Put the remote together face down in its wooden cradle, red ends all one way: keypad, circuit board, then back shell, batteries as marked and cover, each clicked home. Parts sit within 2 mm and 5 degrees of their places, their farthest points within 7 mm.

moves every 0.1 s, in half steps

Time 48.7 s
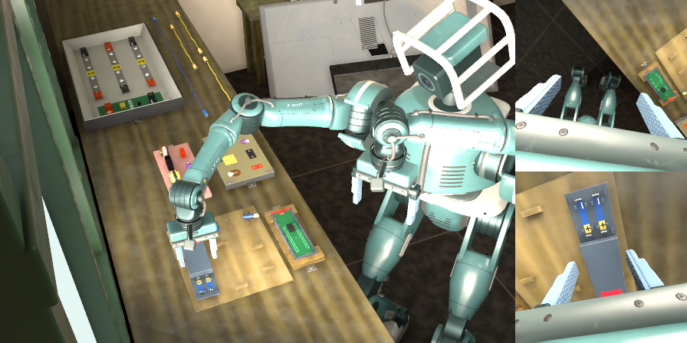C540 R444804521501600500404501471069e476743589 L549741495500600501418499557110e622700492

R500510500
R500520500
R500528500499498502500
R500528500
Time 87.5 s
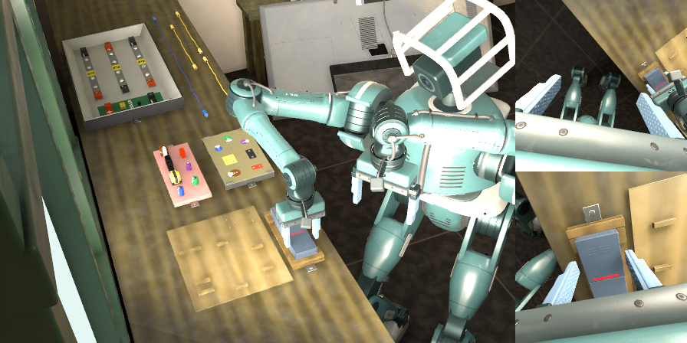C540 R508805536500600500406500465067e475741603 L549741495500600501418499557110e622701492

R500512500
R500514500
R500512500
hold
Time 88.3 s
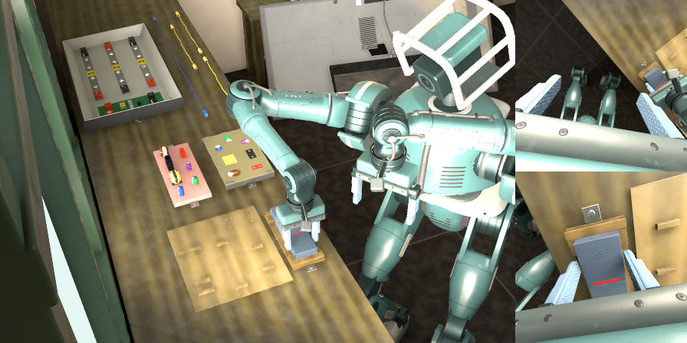C540 R508808536500600500406500465059e474742603 L549741495500600501418499557110e622701492

hold
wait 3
R500496500
R500492500
hold
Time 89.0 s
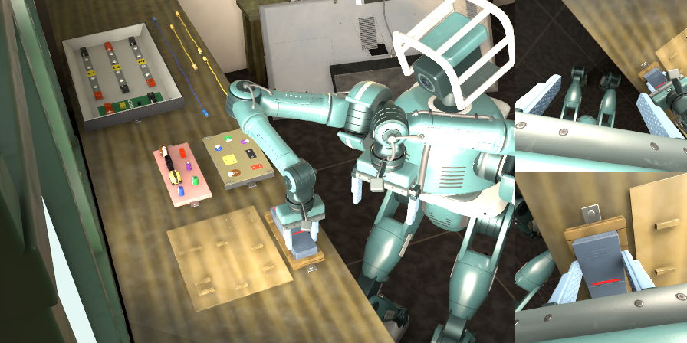C540 R508807536500600500406500465057e474741603 L549741495500600501418499557110e622701492

hold
R500504500e501492498
R500508500
hold
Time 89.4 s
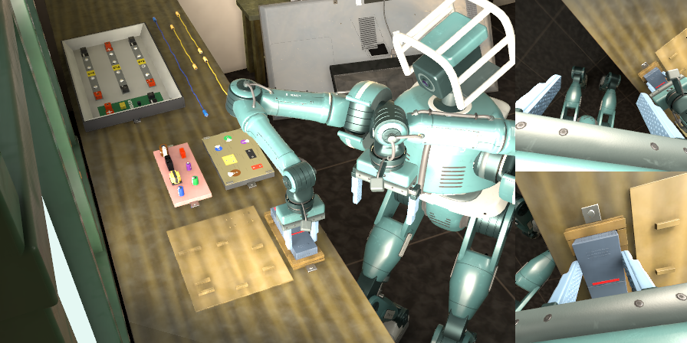C540 R508808536500600500406500465057e475740603 L549741495500600501418499557110e622701492

hold
R500502500500500500510
hold
hold
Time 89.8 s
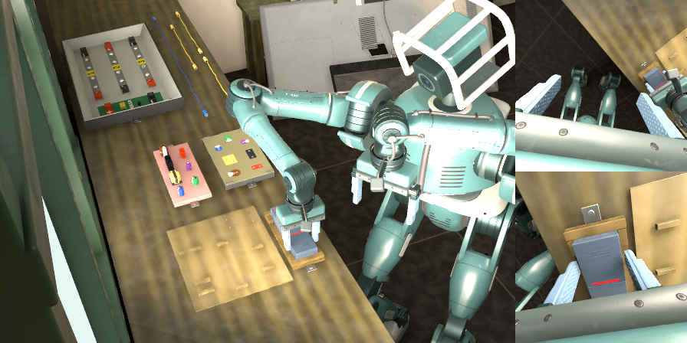C540 R508808536500600501406500465067e475741603 L549741495500600501418499557110e622701492

hold
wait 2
R500488500500500500533
R502472501
R505452507
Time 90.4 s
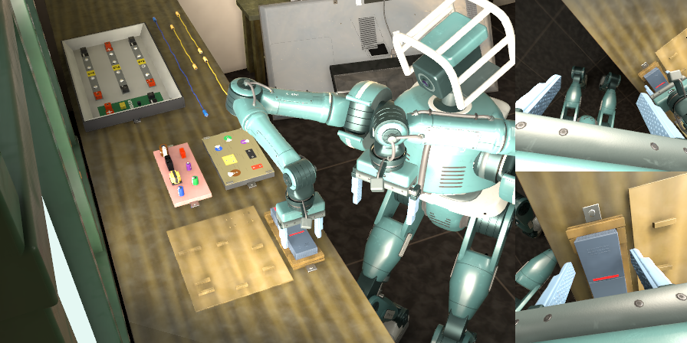C540 R508804536500600501406500465085e475740603 L549741495500600501418499557110e622701492

R508438512
R511430520
R516432524
R513446519
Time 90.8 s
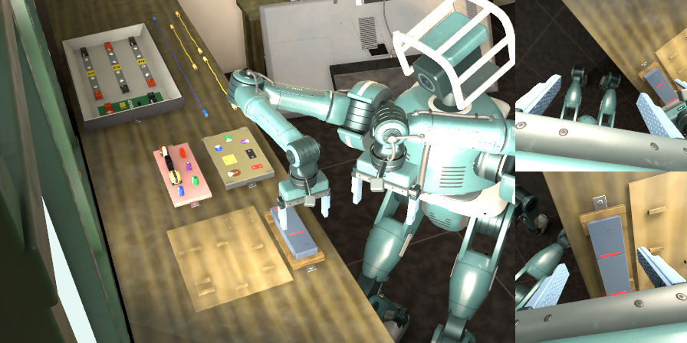C540 R511790540500600500406500465100e476736607 L549741495500600501418499557110e622701492

R507464511
R502482504
hold
hold
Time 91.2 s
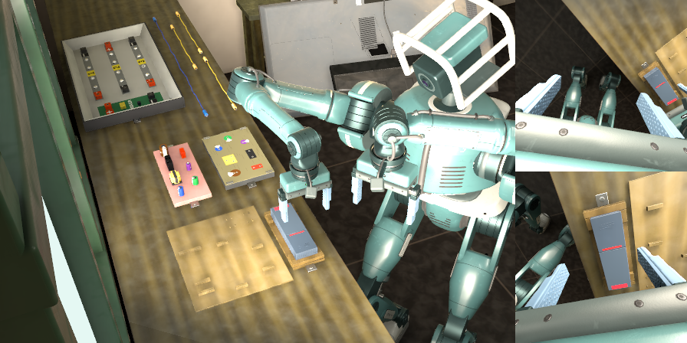C540 R511787541500600501406500465100e476734608 L549741495500600501418499557110e622701492

hold
hold
hold
hold
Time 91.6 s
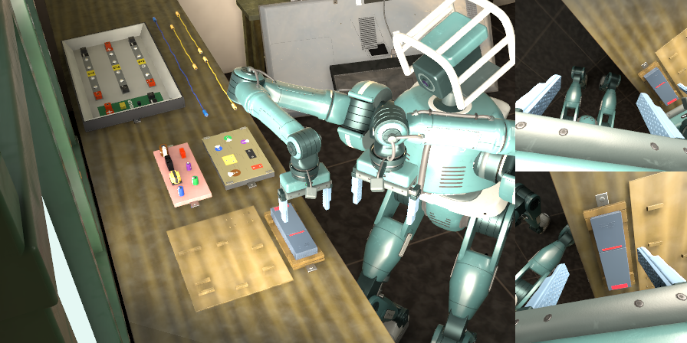C540 R511787541500600501406500465100e476734608 L549741495500600501418499557110e622701492

hold
hold
hold
hold
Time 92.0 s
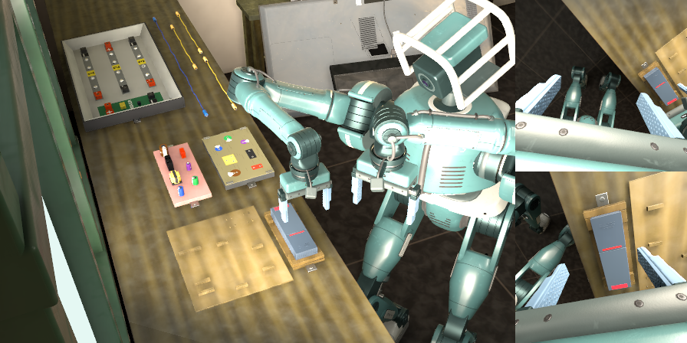C540 R511787541500600501406500465100e476734608 L549741495500600501418499557110e622701492

done
